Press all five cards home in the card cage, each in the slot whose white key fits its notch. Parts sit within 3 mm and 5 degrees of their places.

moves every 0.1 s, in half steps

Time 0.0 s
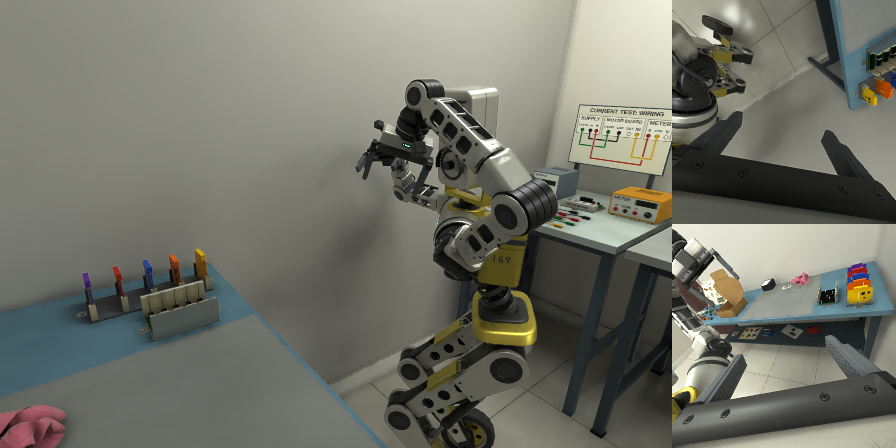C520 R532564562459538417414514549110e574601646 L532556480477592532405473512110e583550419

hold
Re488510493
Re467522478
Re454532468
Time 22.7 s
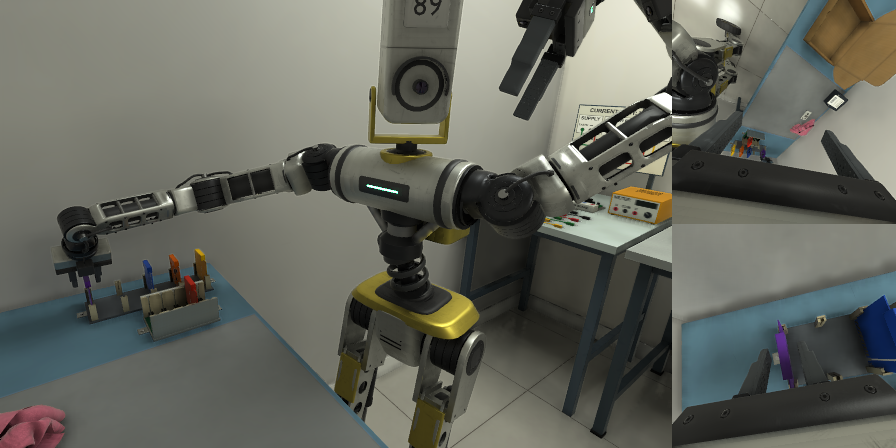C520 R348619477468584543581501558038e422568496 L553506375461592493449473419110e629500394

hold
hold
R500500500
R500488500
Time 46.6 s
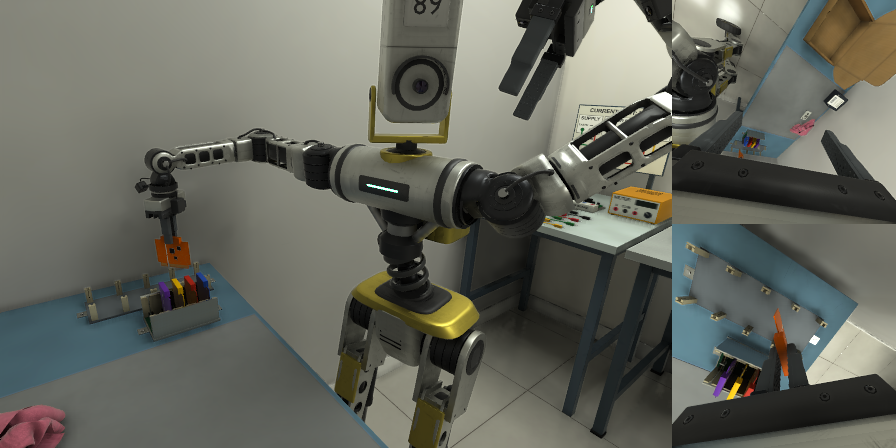C520 R391604505501600501512499599011e449546548 L553506375461592493449473419110e629500394

R500500500500388500500
R500500500498388499500
R500500500498386499500
R500500500498386499500
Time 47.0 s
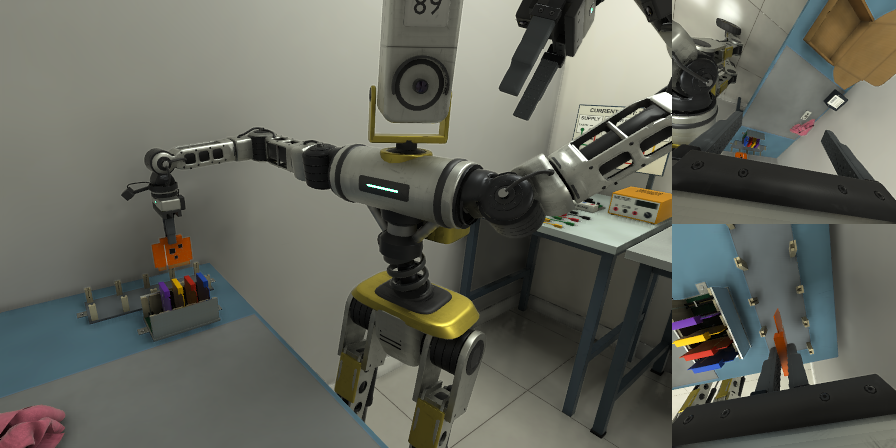C520 R391604505501600500435500576011e449545548 L553506375461592493449473419110e629500394

R500500500500386500500e499508502
R500498500500388500500
R499494497498392499500
R502472489498420499500
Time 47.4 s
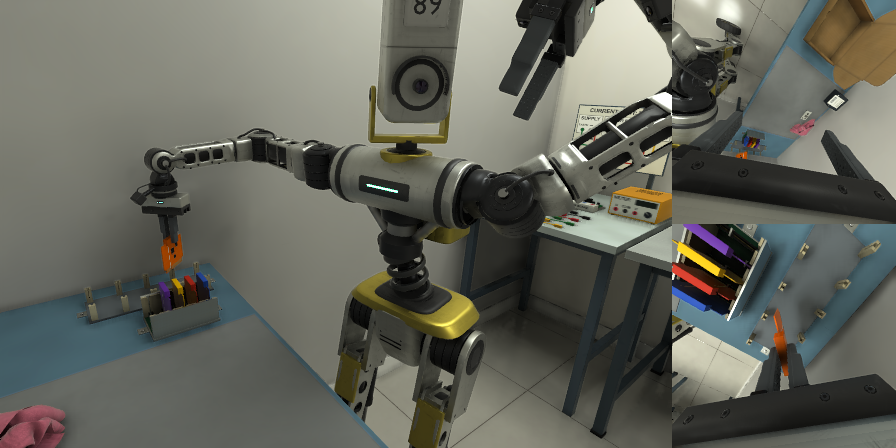C520 R391603505501600500400501507011e449545548 L553506375461592493449473419110e629500394

R504450474500452500500
R506446443500468500500
R506456415500470500500
R507472399500470500500
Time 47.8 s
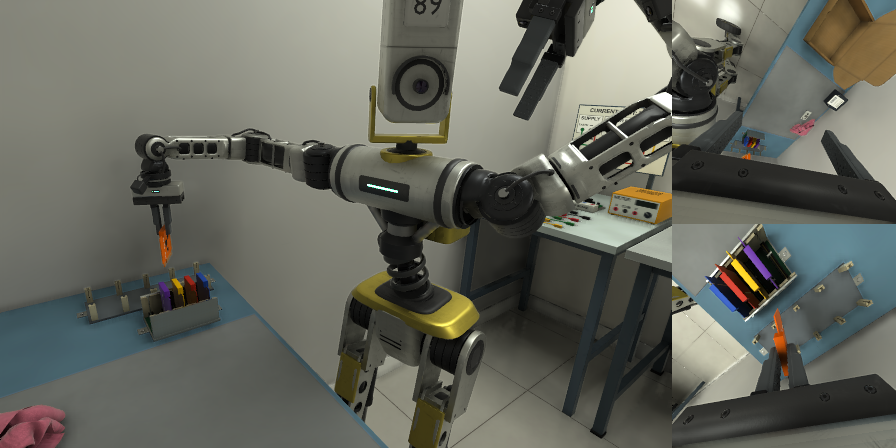C520 R392594494501600500401501484011e444546544 L553506375461592493449472419110e629500394

R507486395500472500500
R508496393500472500500
R508502393500472500500
R508520400500470500500
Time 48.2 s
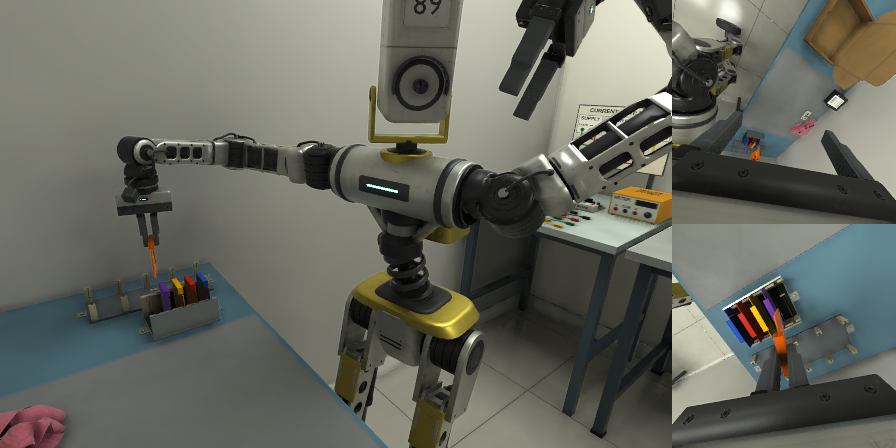C520 R394592469500600501408501461011e433548531 L553506375461592493449472419110e629500394

R506538415497470501500
R503552448497472501500
R501554479499474502500
R500534496500482500500
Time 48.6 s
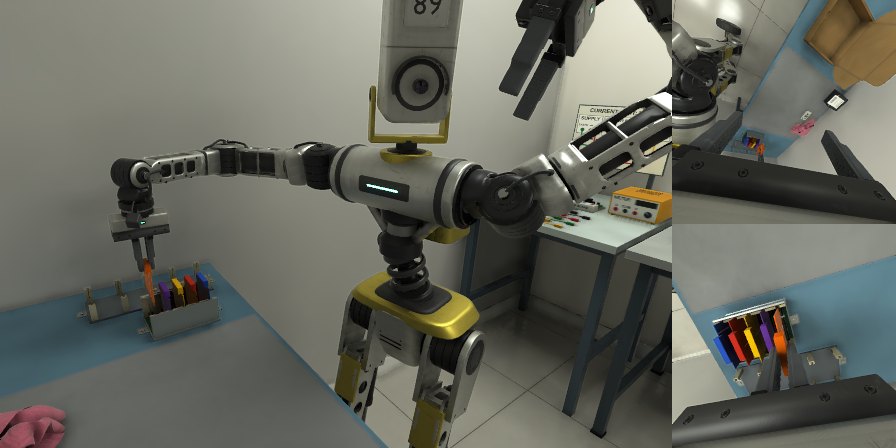C520 R395602459500600500417500445011e428551523 L553506375461592493449473419110e629500394

R501512498
hold
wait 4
R501498503
hold
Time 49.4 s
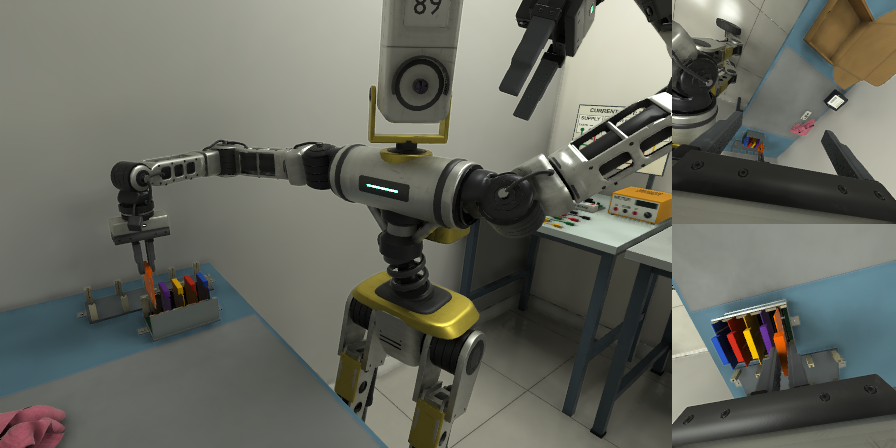C520 R395603459500600500418500442011e428551523 L553506375461592493449473419110e629500394

hold
hold
R501514498
R501530498
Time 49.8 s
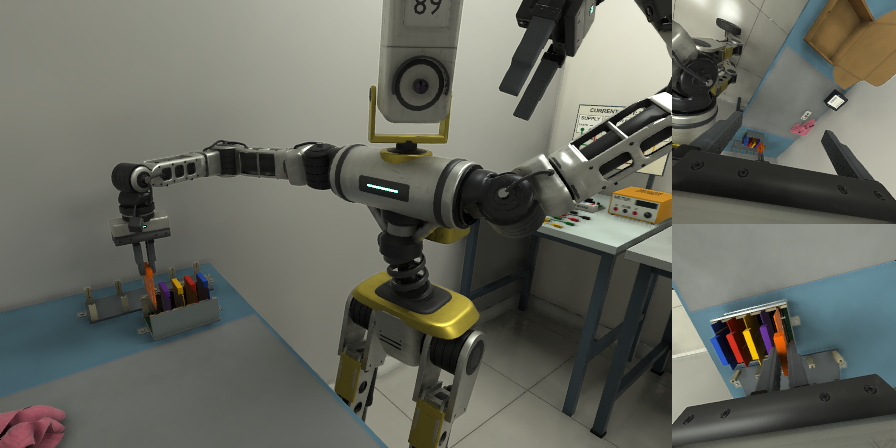C520 R395605459500600500418500442011e428551523 L553506375461592493449473419110e629500394

R500534500
R500530500
R500538500
R500548500
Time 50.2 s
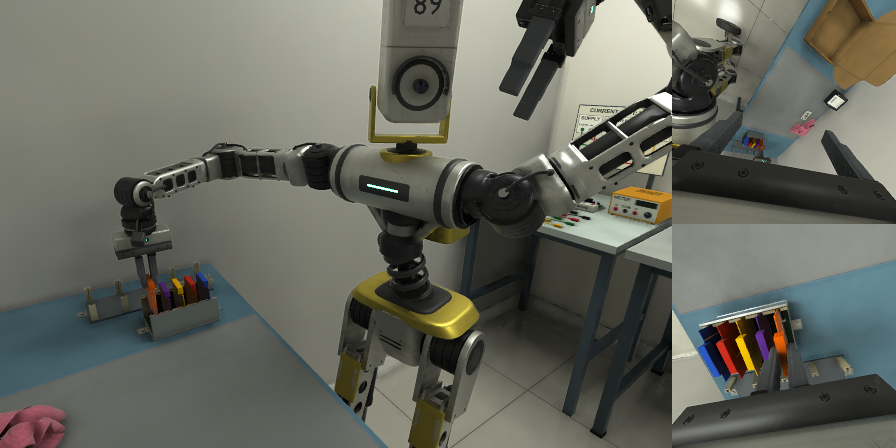C520 R395612459500600500418500442011e428553523 L553506375461592493449473419110e629500394

R500546500
R500538500
R500532500
R500530500
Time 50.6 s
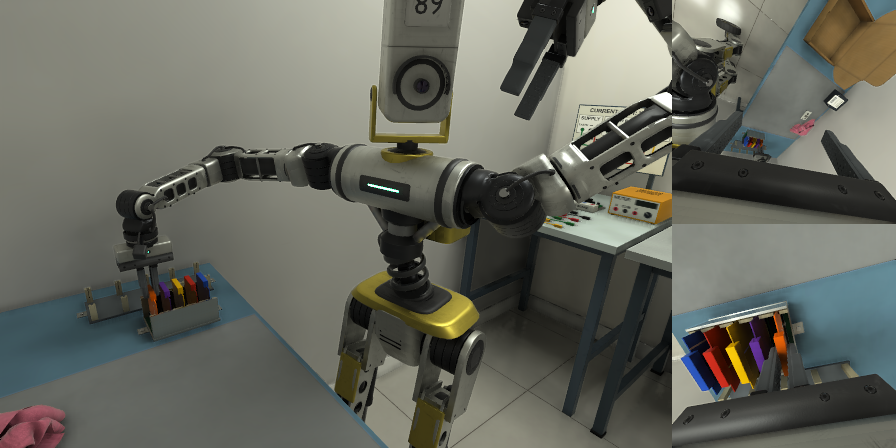C520 R395619459500600500418500442011e428554522 L553506375461592493449472419110e629500394

R502538501
R502542501
R502522501
R502498501
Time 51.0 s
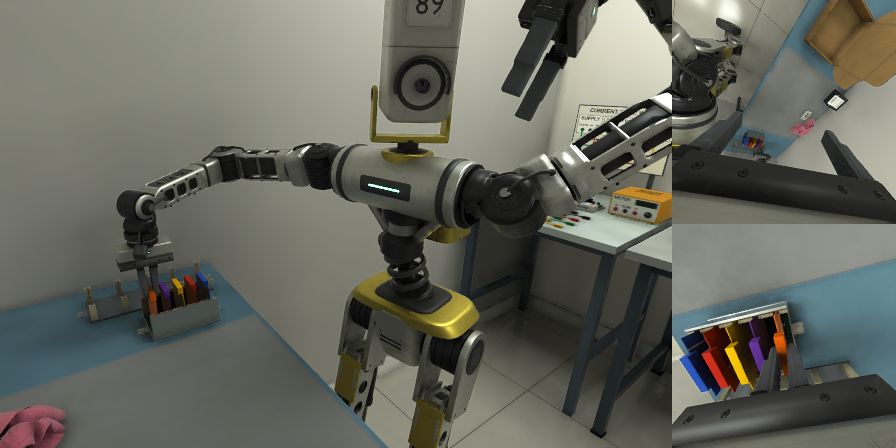C520 R395619459500600500418500443011e428554522 L553506375461592493449472419110e629500394

R502494501
hold
hold
hold
R503492499501500498510
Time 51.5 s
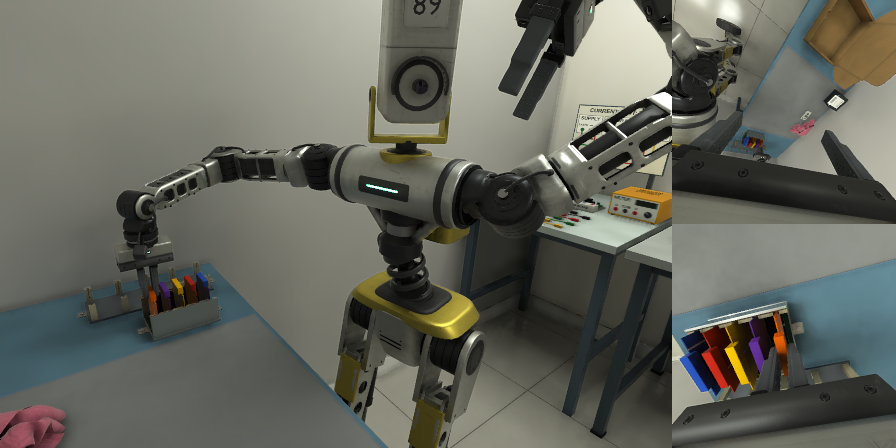C520 R395619459500600500418500442011e428554523 L552506375461592493449473419110e629500394

R502492501500500500507
hold
R500500500
R500498500
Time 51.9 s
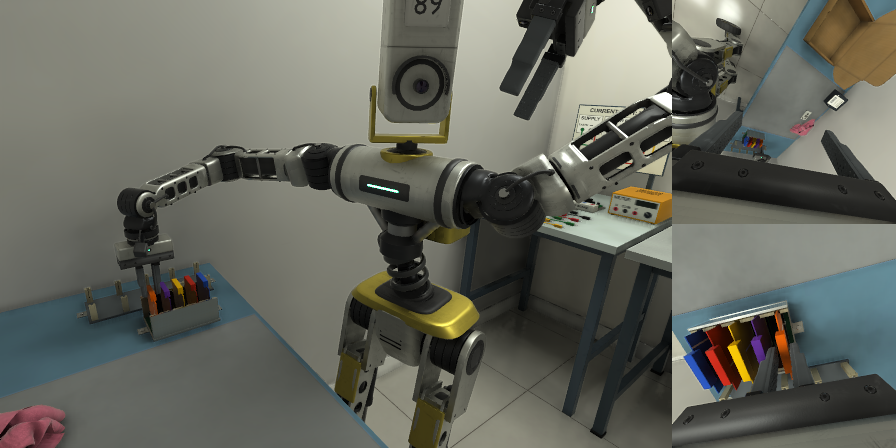C520 R395618459500600500418500443018e428554523 L553506375461592493449472419110e629500394

R500470500
R503438499
R510422499
R521420501
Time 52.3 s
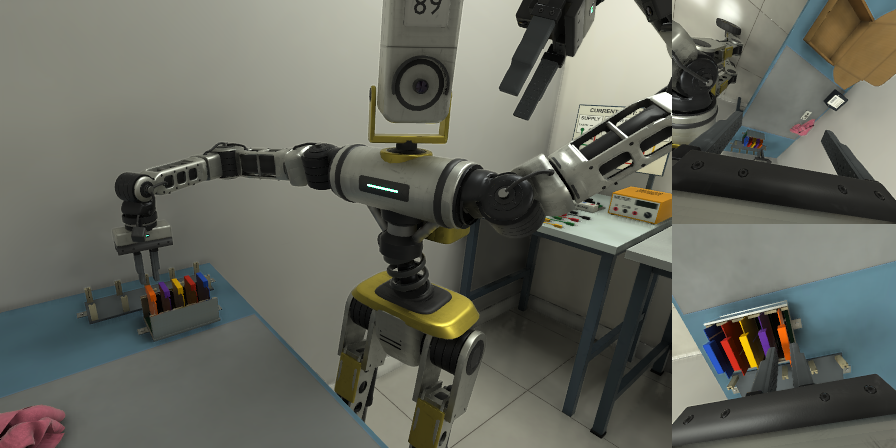C520 R395609459500600500418500442018e428552524 L553506375461592493449473419110e629500394

R542426500
R560438501501500498532
R561458499
R548476501
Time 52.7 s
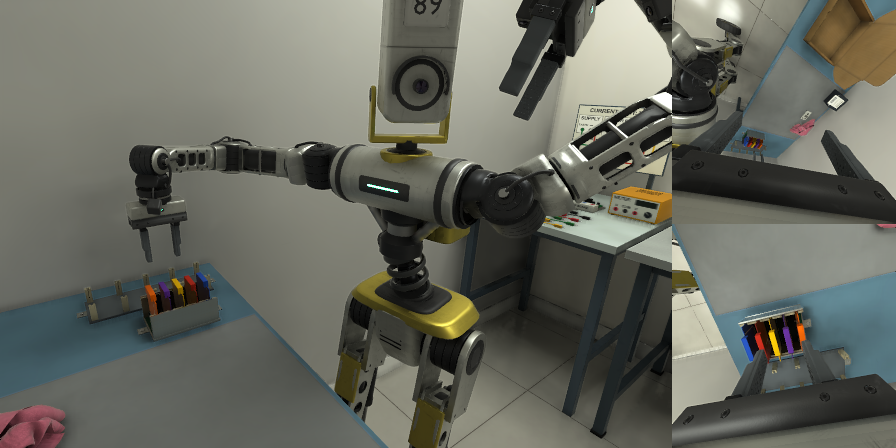C520 R407594459500600500418500442050e430549527 L553506375461592493449473419110e629500394

R526488499
R509496501
hold
hold
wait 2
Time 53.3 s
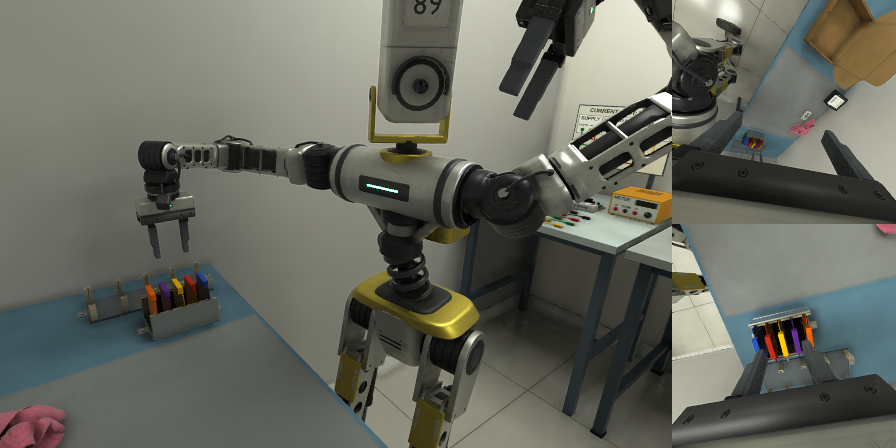C520 R410592460501600500418501443050e430549528 L553506375461592493449473419110e629500394

R499502497
hold
hold
hold
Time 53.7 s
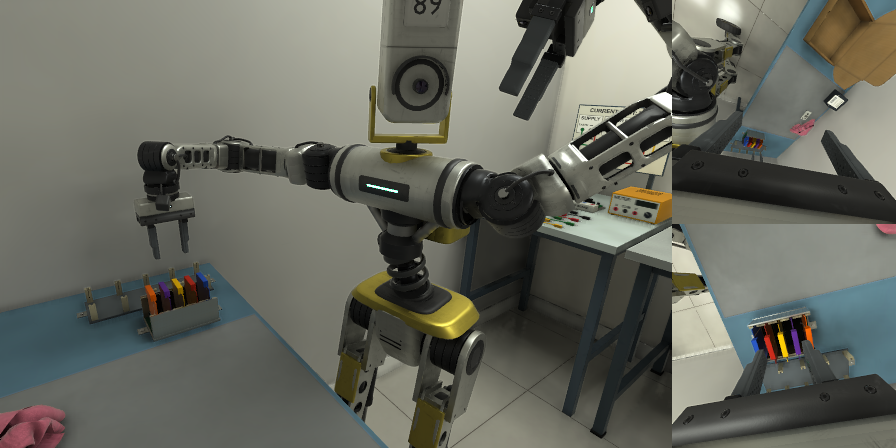C520 R410593459501600500418501443050e430549527 L553506375461592493449473419110e629500394

hold
hold
hold
hold
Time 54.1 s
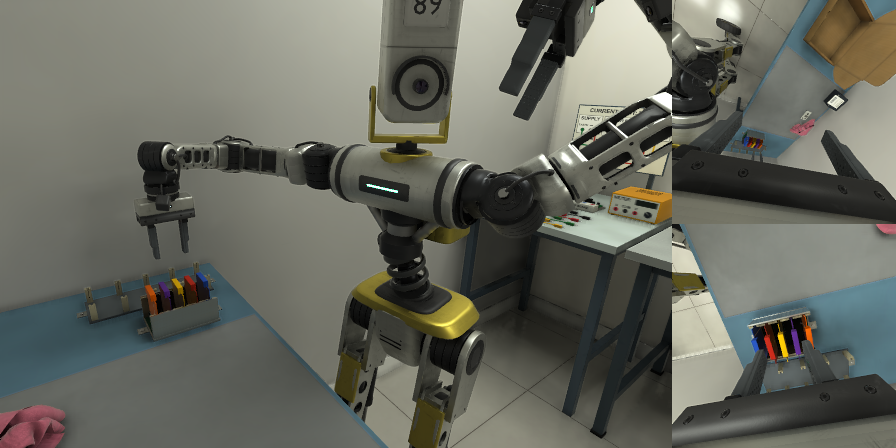C520 R410593459501600500418501442050e430549527 L553506375461592493449473419110e629500394

hold
hold
hold
hold
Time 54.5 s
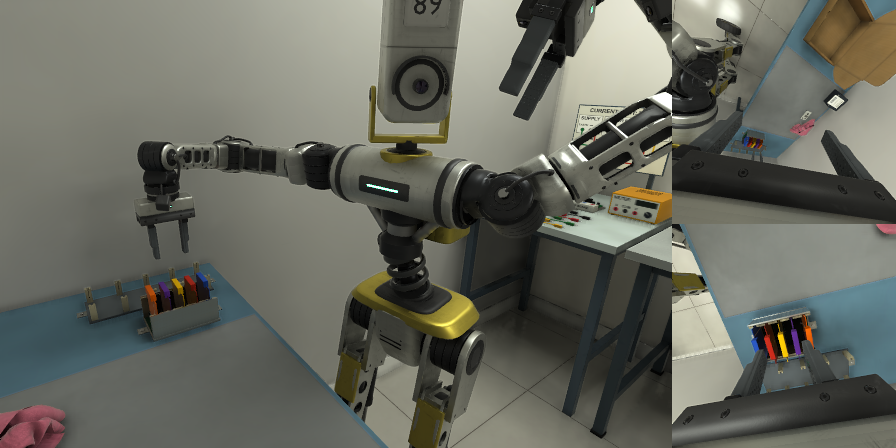C520 R410593459501600500418501442050e430549527 L553506375461592493449473419110e629500394

done
